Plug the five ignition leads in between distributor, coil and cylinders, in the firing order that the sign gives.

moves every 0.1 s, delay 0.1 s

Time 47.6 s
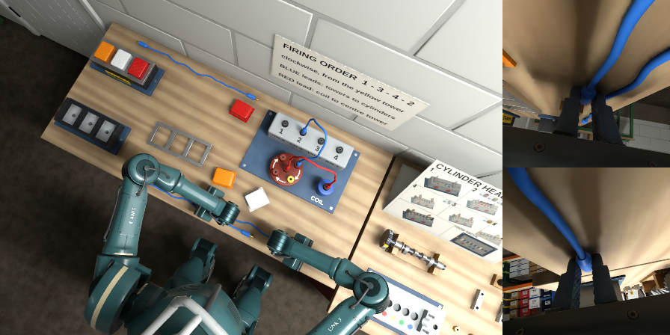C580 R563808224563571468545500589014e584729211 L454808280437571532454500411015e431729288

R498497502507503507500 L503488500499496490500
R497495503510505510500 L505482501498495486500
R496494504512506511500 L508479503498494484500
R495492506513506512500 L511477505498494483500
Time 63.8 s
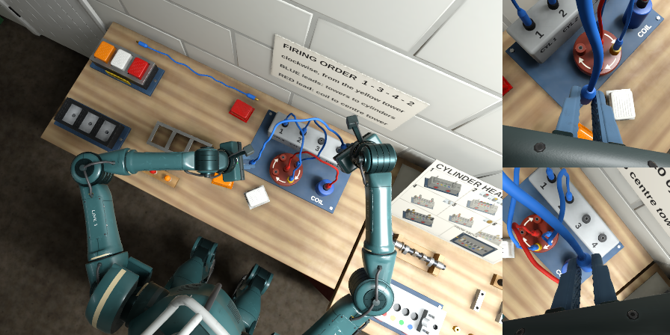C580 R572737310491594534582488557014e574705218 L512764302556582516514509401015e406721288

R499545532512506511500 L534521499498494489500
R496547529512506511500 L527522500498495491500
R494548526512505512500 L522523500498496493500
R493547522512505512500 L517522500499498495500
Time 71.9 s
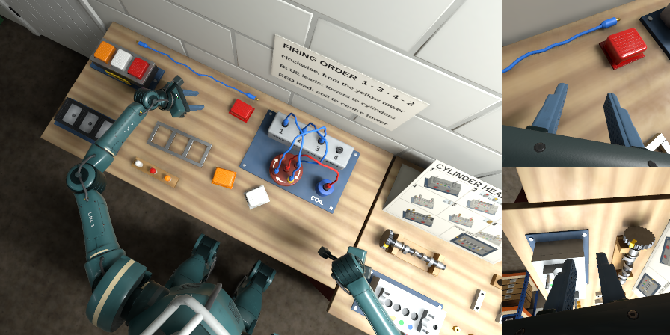C580 R591768220541591488528500596025e601717157 L464791364562574525537500407045e395738288

B518508444
B517507448
B513505461
B506503480
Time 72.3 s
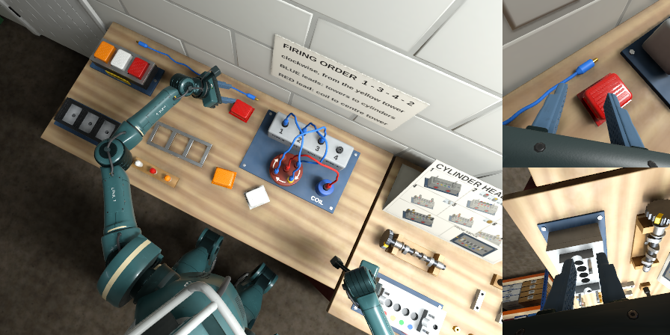C580 R597768208538591482543500590025e597717145 L495791370565574514522500402045e414738305

hold
hold
hold
hold
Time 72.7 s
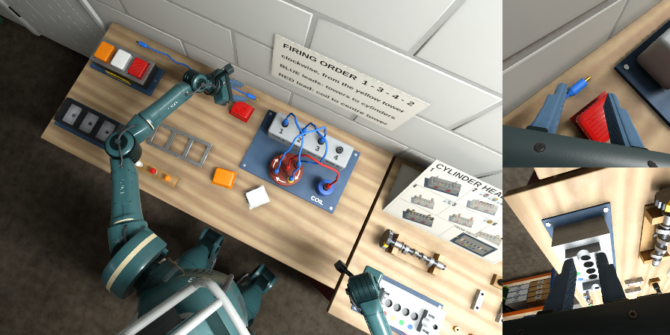C580 R597768207538591482544500590025e597717144 L498791370566574513520500402045e414738306

hold
hold
L506509504500499502503
L513519509499499504500
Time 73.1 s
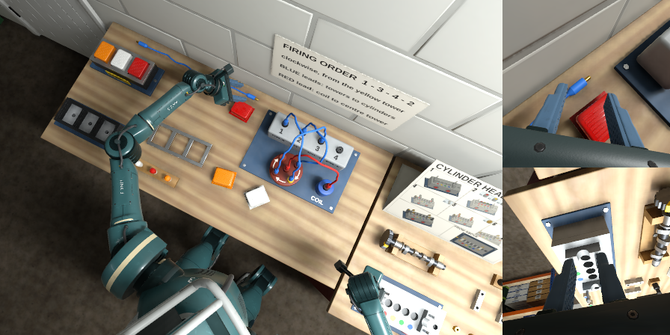C580 R597768206538591481544500590025e597717144 L499792371565575514521500402048e416738306

L519526512499498505500
L519528513499498505500
L514524509499498504500
L508518504
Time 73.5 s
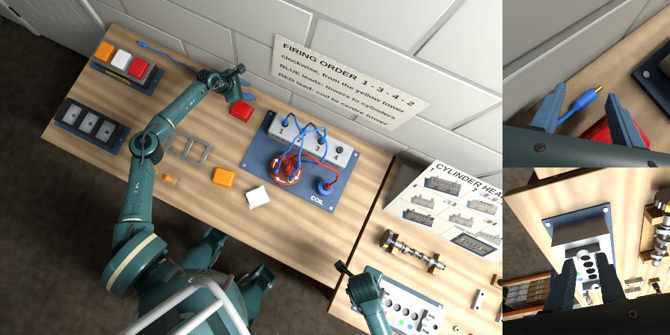C580 R598768207538591481544500590025e597717144 L506803376559580513523499403048e434743306

L504513502
L502510502
L502509501
L501508500
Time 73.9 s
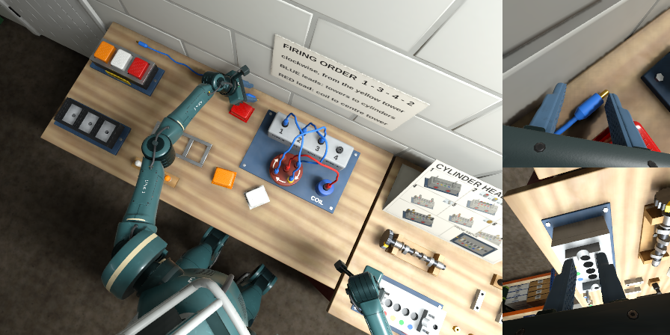C580 R597768207538591481544500590025e597717144 L507808376559580514523500403048e439745305

L501505500
hold
hold
L500501500500500500460
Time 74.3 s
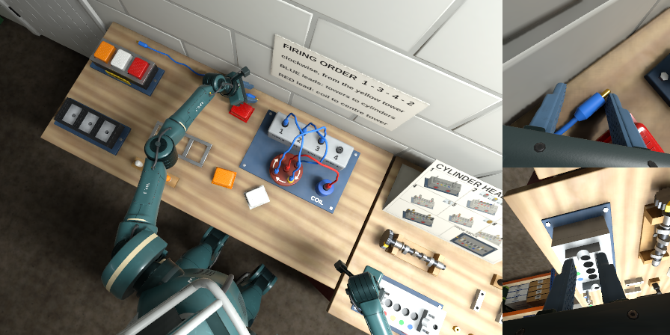C580 R597768207538591481544500590025e597717144 L508809376559580514523500403048e440746305

L500501500500500500460
L500501500500500500460
L500501499500501500464
hold
